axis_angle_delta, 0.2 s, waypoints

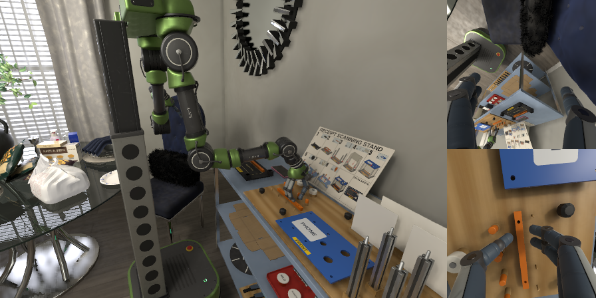R 494 -408 53, -9 -13 -99, -99 16 7, 27, tips 0 -23 146, 12 21 147, -12 21 147. L 242 561 253, 16 -29 -94, 88 48 0, 126, tips 0 75 145, 12 -74 147, -12 -74 147. Base. Camera -163 -995 582, 43 83 -34, 89 -46 -2

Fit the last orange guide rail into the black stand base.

right position: 0.1 0.0 -0.6; rotation: 0.75 0.04 0.66 0.2; gripper: 2.7; thumb: 0.0 0.0 0.0; index: 0.0 0.1 0.0; middle: 0.0 0.0 0.0
left position: 0.0 0.0 0.0
base: 0.0 0.0 0.0
